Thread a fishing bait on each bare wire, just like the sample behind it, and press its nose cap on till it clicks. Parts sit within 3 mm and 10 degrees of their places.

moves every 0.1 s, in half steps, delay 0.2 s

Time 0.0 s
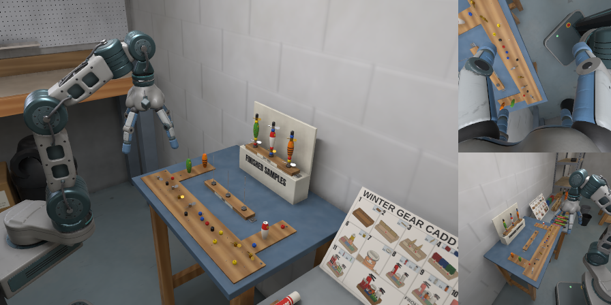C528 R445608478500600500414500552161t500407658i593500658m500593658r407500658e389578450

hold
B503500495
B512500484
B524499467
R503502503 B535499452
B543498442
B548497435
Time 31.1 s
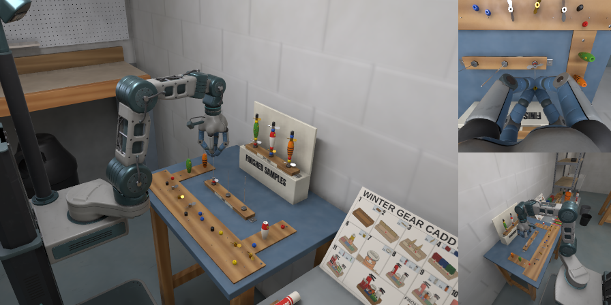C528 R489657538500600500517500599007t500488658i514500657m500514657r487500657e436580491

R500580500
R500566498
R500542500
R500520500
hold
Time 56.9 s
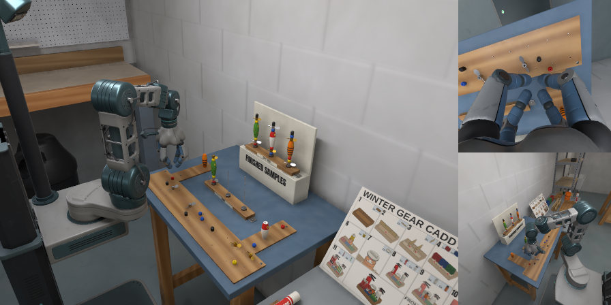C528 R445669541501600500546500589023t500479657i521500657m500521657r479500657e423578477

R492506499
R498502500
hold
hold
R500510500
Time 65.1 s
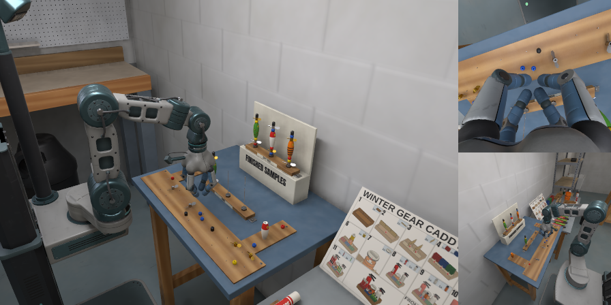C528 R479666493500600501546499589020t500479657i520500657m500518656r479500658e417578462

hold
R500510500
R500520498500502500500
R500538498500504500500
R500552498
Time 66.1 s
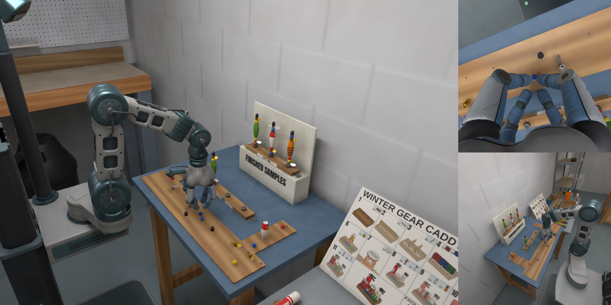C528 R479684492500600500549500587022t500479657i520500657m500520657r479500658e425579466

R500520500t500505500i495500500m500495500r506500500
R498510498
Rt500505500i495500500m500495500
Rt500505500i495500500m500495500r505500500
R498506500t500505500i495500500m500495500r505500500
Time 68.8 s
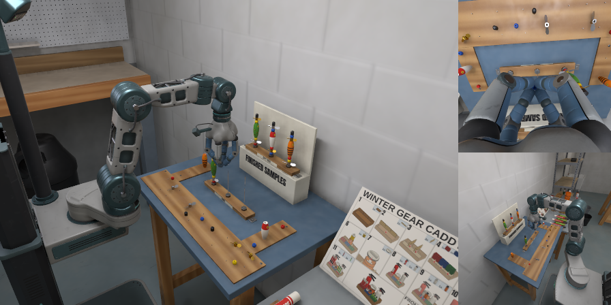C528 R500645514500600500521500598008t500486657i513500657m500514657r487500657e438581480

hold
hold
R500500500500500498500
hold
hold
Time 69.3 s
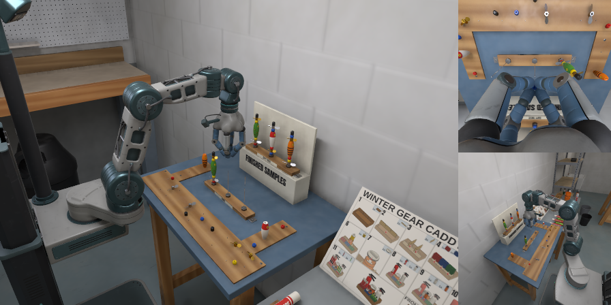C528 R503642518500600500517500599008t500486657i513500657m500514657r487500657e441582483

R500520500
R500538502
R500538500
R498528500
R498522500
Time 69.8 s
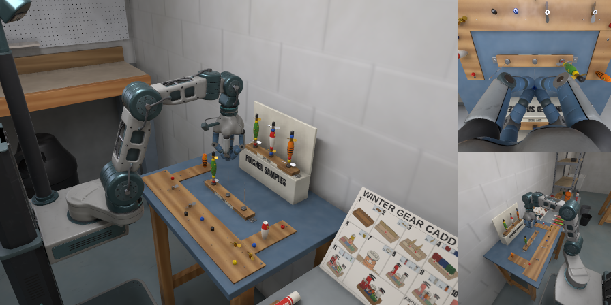C528 R504648518500600500517500599008t500486657i513500657m500514657r487500657e441582482

R500522500
R500534500
R500550500
R500572500
R500586500
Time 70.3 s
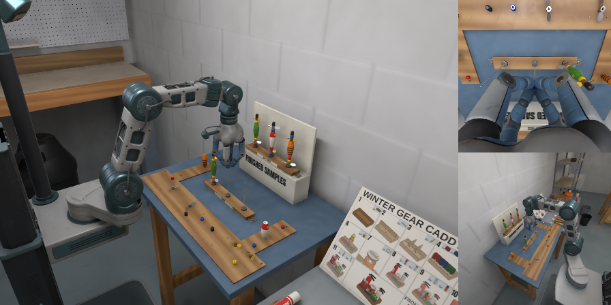C528 R504655518500600500517500599008t500486657i513500657m500514657r487500657e442583482

R500582500e518516501
R500566500
R500540498
R500518500
hold
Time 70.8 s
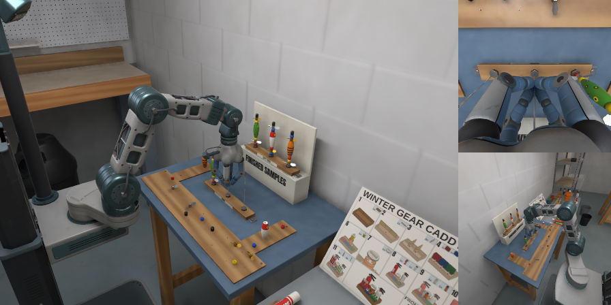C528 R504675518500600500517500599008t500486657i513500657m500514657r487500657e446586483

hold
hold
Rt500503498i497500498m500496498r503500498
R500496500t500499500i501500500m500499500r501500500
R500482500t500498500i502500500m500502500r498500500
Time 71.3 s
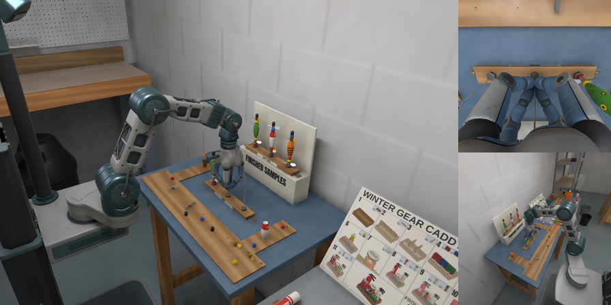C528 R504676518500600500517500599008t500486657i514500657m500514657r487500657e446586483

R500466500t500496500i504500500m500504500r496500500
R500438500t500494500i506500500m500506500r493500500
R500414500i505500500
R500406500
R500412494
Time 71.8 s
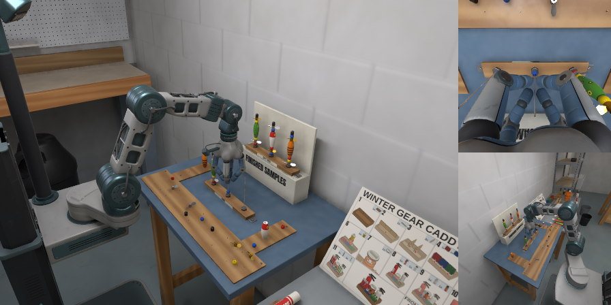C528 R504661518501600500517500599021t500480657i520500657m500520658r480500657e443584482

R502434470500494502500
R504460444500488502500
R508490414500482500500
R509510398500478500500
R510522392500476500500
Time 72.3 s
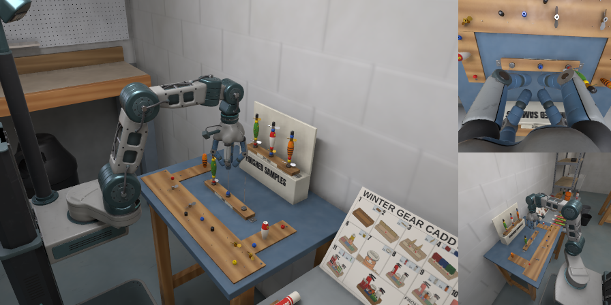C528 R505649504500600500507500600023t500479657i521500657m500521658r479500658e439582476

R510530392498476500500
R510534392498478500500
R510536394500478500500
R510538394500476500500e501512456
R507540396500476500500
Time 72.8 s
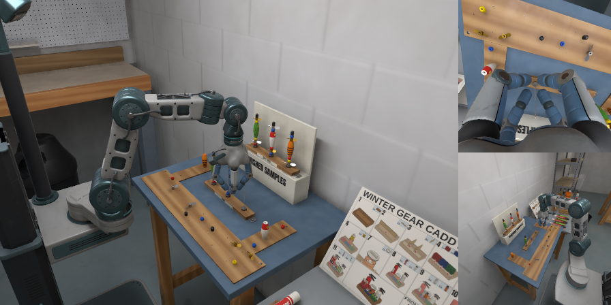C528 R508658475500600501485499599023t500479657i521500657m500521658r479500658e437582465

R509536406498478498500
R508528420498482498500
R504520448500488500500
R502510472500494500500
R501504490
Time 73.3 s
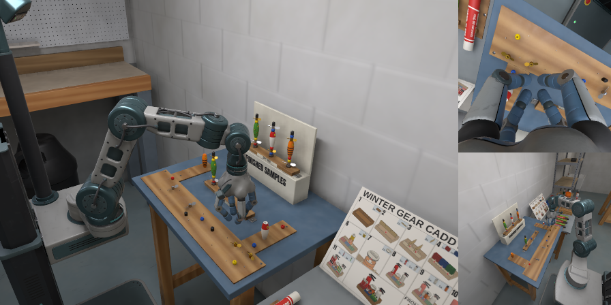C528 R509666455500600501469499595023t500479657i521500657m500521658r479500658e439585456

hold
R500500500
hold
hold
R500508502
R500520502
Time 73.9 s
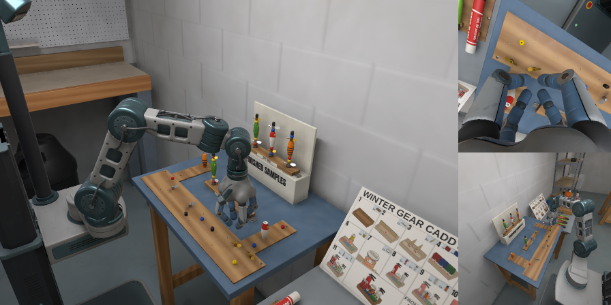C528 R510666454500600500468500595023t500479657i521500657m500521658r479500658e439585455

R500538500
R502552500
R502562500
R502564500
R500558500
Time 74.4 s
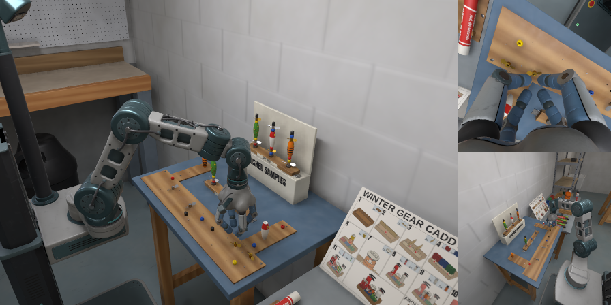C528 R510677454500600500468500595023t500479657i521500657m500521658r479500658e442587455

R498548500
R500532500
R500520500t500505500i495500500m500494500r505500500
R500510500
R498506500t500505500r505500500
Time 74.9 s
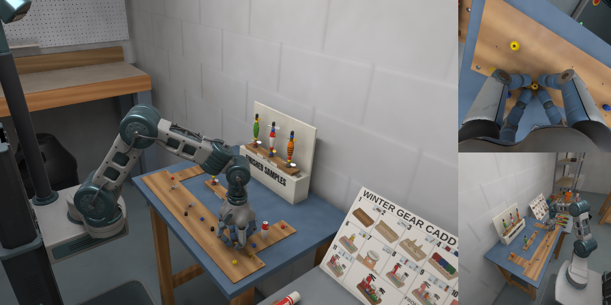C528 R510688454500600500468500595018t500481658i519500657m500518658r481500658e446590455

Rt500505500i495500500m500494500r505500500
Rt500505500i495500500r505500500
Rt500505500i495500500m500494500r503500500
Rt500502499i499500499m500498499
Rt500504498i494500497m500494497r506500497
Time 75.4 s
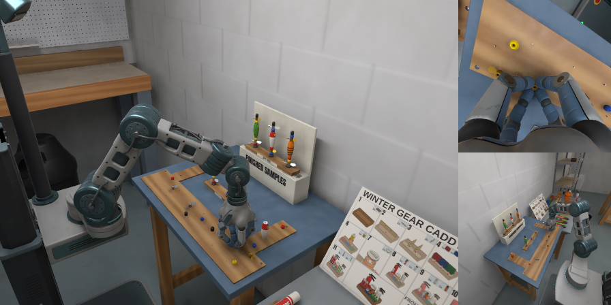C528 R510688454500600501468500595008t500487658i515500658m500514658r485500658e446590455

Rt500505497i491500495m500491495r509500495
Rt500505497
Ri492500496
hold
R500500498
R500488498
R500464502500504500500
R497442512500508500500
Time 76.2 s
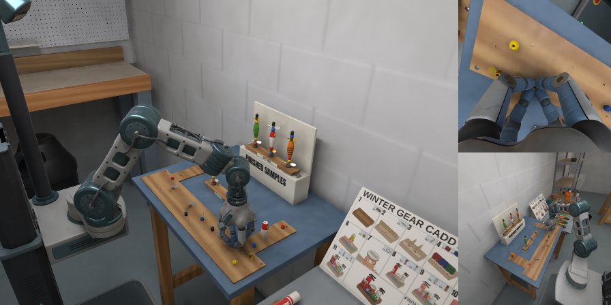C528 R510687454500600500469500595006t500487657i514500657m500513658r487500657e446590455

R495426536498512500500
R496418558500516500500e472482520
R494420578500518500500
R492430586500520502500
R491438596500520502500
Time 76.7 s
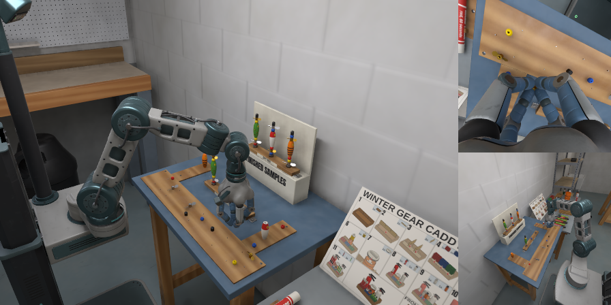C528 R508667468501600500482500598006t500487657i513500657m500513658r487500657e439585459

R491442598500520502500
R491446598500520502500
R493450600500520500500
R493452602502518500500
R491454602502518502500
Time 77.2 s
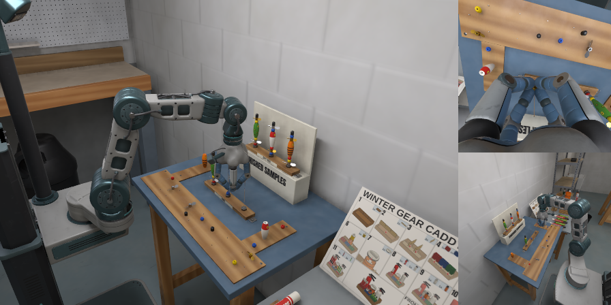C528 R506652494501600500501500600006t500487657i513500657m500513658r487500657e437582470

R491458598500518502500
R492464590500518500500
R493474570500514500500
R497486544500508500500
R501496520
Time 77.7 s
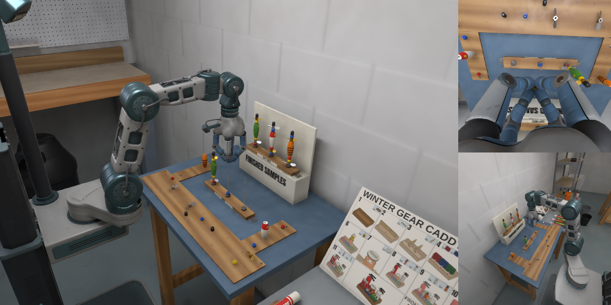C528 R504642516500600500515500599006t500487657i513500657m500513658r487500657e440582482

R500500506
R500500500502500500500
R500500500
hold
hold
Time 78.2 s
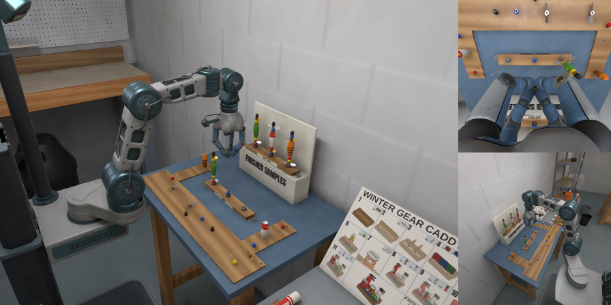C528 R504642518500600500517500599006t500487657i513500657m500513658r487500657e441582483

R500520500
R500540500
R498540500
R498528498
R500520500
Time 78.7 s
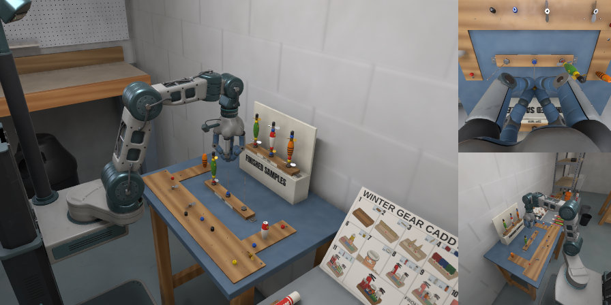C528 R504648518500600500517500599006t500487657i513500657m500513658r487500657e441582482

R500520500e504504496
R500534500e504506494
R500550500e506506498
R500572500e510508501
R500586500
